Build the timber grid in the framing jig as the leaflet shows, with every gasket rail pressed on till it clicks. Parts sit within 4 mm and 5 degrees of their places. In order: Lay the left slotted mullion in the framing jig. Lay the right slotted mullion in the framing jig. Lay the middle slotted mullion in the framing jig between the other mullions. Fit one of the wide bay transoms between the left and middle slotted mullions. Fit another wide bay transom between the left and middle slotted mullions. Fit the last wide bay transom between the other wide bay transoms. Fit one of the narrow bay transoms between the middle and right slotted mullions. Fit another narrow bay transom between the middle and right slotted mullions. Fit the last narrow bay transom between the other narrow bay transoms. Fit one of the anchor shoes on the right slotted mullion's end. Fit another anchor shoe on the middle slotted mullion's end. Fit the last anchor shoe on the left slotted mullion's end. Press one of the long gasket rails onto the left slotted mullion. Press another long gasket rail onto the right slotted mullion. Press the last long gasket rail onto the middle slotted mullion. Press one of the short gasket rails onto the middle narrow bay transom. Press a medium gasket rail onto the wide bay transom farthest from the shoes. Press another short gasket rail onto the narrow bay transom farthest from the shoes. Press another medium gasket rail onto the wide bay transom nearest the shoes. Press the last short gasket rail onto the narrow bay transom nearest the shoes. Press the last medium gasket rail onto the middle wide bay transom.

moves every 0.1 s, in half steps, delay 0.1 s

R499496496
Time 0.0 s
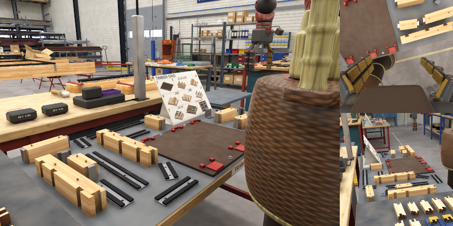C516 R601529529500600500581500558132e599384457

B503505500
B509516500
B517529500
B522537500
B522538500
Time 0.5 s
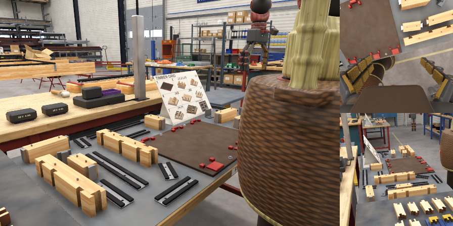C516 R592529528499600500582500558132e591384456

B517530500
B509515500
hold
hold
hold
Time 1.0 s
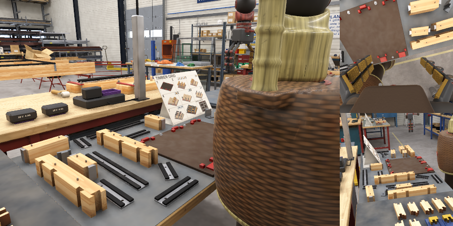C516 R580529527500600500582500558132e578384454

hold
hold
hold
hold
hold
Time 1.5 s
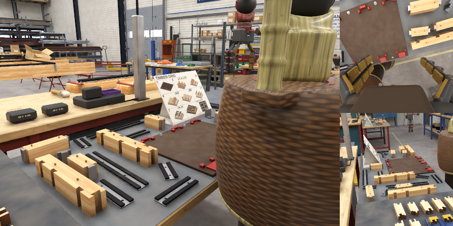C516 R579529527500600500581500558132e578384455

hold
hold
R505480503500500500460
R514466510500496500460
R530464523500482500460
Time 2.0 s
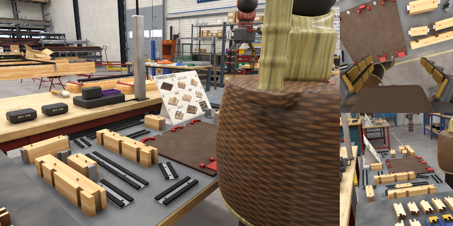C516 R581527528500600500581500558132e578384454

R544474531500468500500
R549482538500456500500
R546490535500450498460
R542492534502448498460
R542492534502448500460
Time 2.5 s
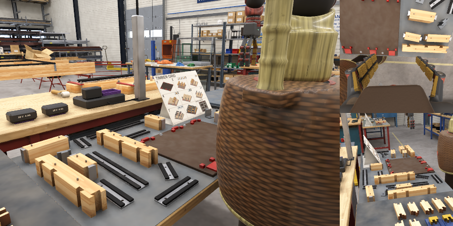C516 R592522537500600499556501583107e583385458

R544492531502450500460
R544494531502450500468
R544496533502448500500
R544496535502448498500
R544498535502448498500
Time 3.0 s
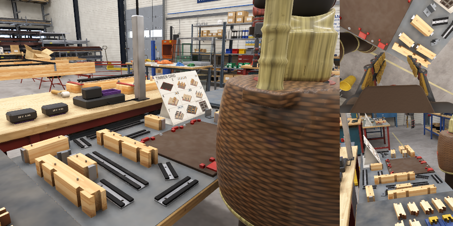C516 R604522547499600500511500599062e588389464

R542496534500448500500
R544498531500448500500
R544498533502448500500
R542502534502448500500
R544502533502448500500
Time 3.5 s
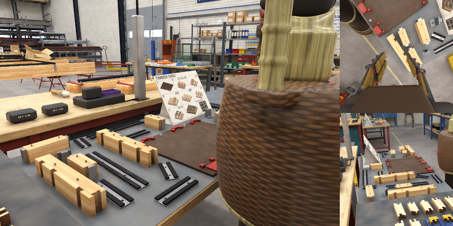C516 R615522557500600500464500593062e594395471

R544506531502448500500
R542510534502448500500
R542520534502456498500
R542530532502468498500
R530532521502484500500
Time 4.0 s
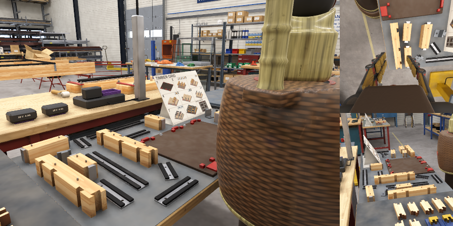C516 R627526567500600500428500569062e600403478

R516530510
R504516499502500500500
hold
hold
hold
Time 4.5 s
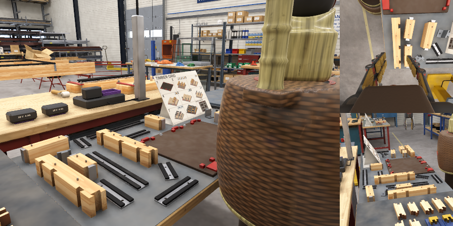C516 R630532569500600500424500565062e603409482

hold
hold
R499494496
hold
hold
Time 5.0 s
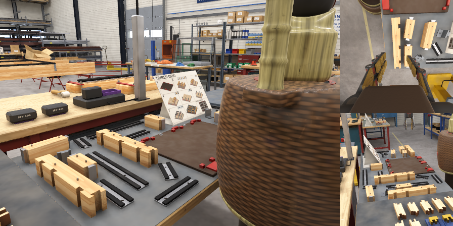C516 R630532569500600500425500566062e603409482

hold
hold
hold
R499500496
R499510496e501524508
R499522496e501538508
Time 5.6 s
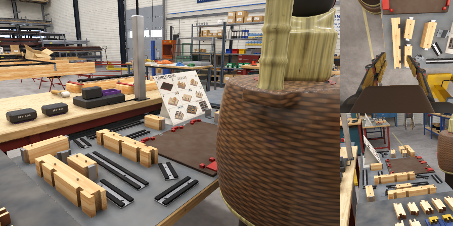C516 R630532569500600500425500566061e603409482

R499534496e501548508
R500540498e502550510
R499546496e502552512
R499542496e502550510
R499532496e501546508
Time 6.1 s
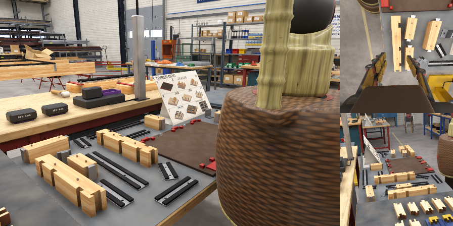C516 R630543569500600500425500566062e603418483

R499528496e501544506
R499532496e501546508
R499532496e501548508
R500536498e501550508
R500536498e501548508
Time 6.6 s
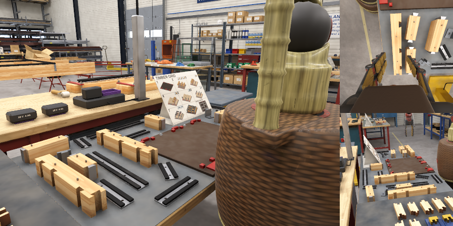C516 R630553569500600500425500566062e603428483

R499536496e502546510
R500528498e501542508
R499526496e501542506
R499532496e501546508
R499532496e501546508
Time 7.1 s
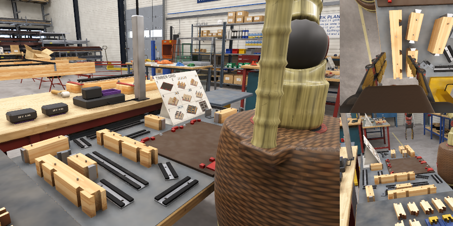C516 R630562569500600500425500566062e603437483

R500534498e501546508
R500530498e501544508
R499532496e501544508
R499528496e501542506
R499530496e501544508
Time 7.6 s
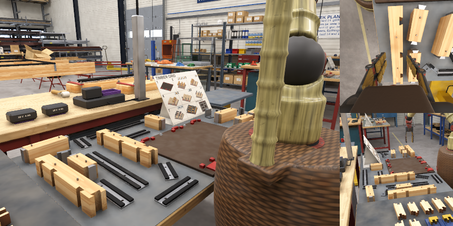C516 R630572569500600500425500566062e603447483

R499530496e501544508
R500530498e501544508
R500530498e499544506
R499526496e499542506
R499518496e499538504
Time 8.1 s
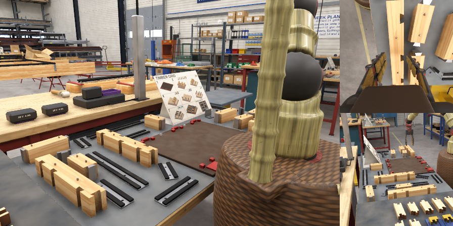C516 R630581569500600500425500566061e603456483

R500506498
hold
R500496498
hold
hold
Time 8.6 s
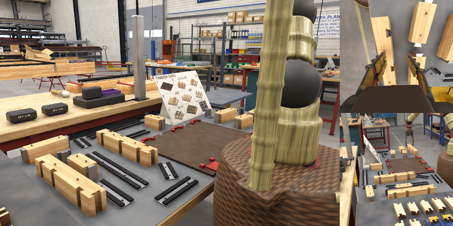C516 R630583569500600500425500566061e603460482

hold
hold
R508480497502500498506
R520468497505498495500
R540466499514496489500
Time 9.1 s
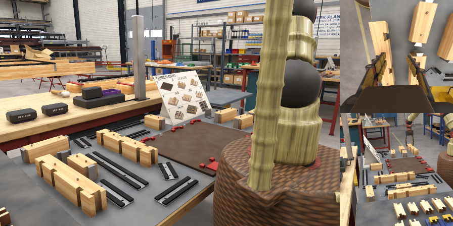C516 R631581569501600501424500566062e603459482

R559484498521496482500
R567506499527496477500
R561530500527494477500
R538558500518496485500
R516574499
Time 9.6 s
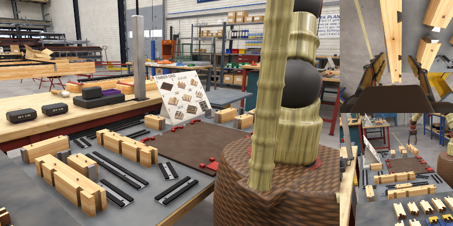C516 R646583569516597521421500562068e604454475

R504566499
R500544498
R499516496
hold
R499496496
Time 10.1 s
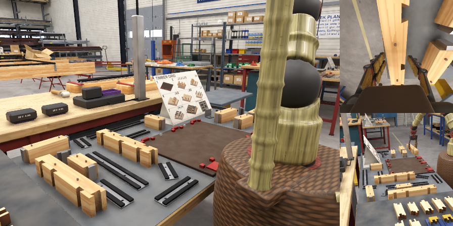C516 R647595570517596522422500562068e606461479

R500498498500500500470
hold
hold
hold
hold
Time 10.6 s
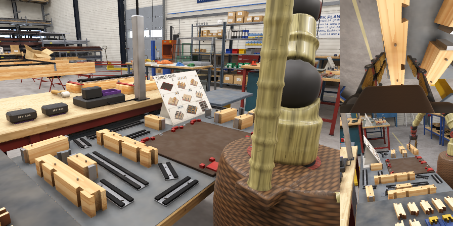C516 R647596570517596522422500562060e607461479

hold
hold
hold
hold
hold
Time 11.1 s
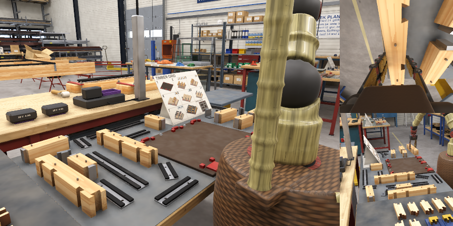C516 R647595570517596522422500562049e606461479

hold
hold
R499476496
R499452496
R502416500
R495396495
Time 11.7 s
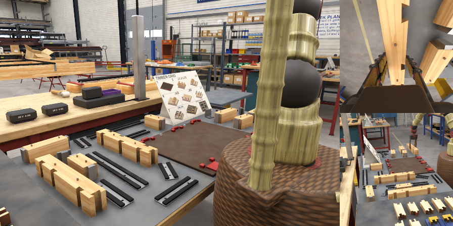C516 R647592570517596522422500562049e606459478

R466406479502502500500
R434434458500506500500
R412462446500514498500
R405476443500522500500
R403488441500528500500
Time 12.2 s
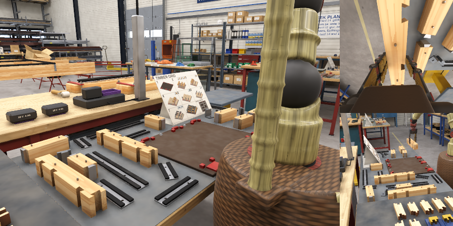C516 R635574563519596522425500566049e597445467

R405492441500532500500
R405494439500534500500
R403494439500534500500
R403494439498534502500
R403494439498534502500
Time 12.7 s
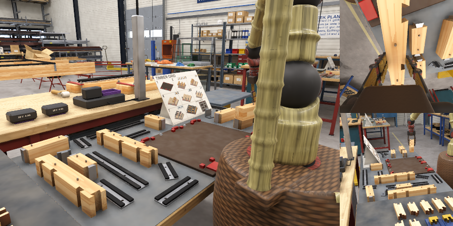C516 R610573547525596516448500585049e583438457

R403496439500534500500
R403496439500534500500
R403494439500534500500
R403496439500534500500
R403496439500534500500
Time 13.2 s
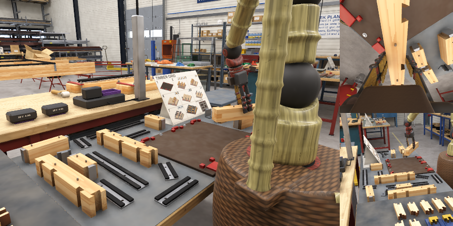C516 R585573532529596507477499597049e572435450

R403496439500534502500
R403496439500534502500
R402496437498534500500
R400496437498534500500
R401496439498534500500
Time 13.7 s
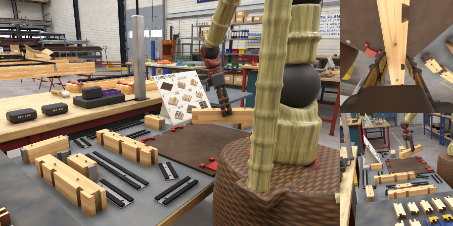C516 R560573516530595498509499600049e562434445

R403496439498534500500
R403496439500534502500
R403496439500534502500
R403496439498534500500
R403498439498536500500
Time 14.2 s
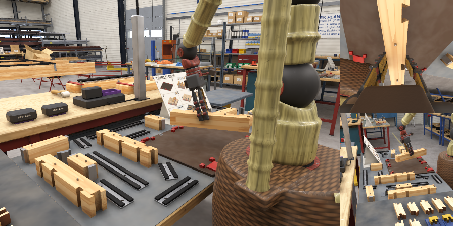C516 R534573501528595490539498592049e552434442

R403502439498534500500
R405508441498530502500
R409516442498524502500
R423532450498516502500
R439546462
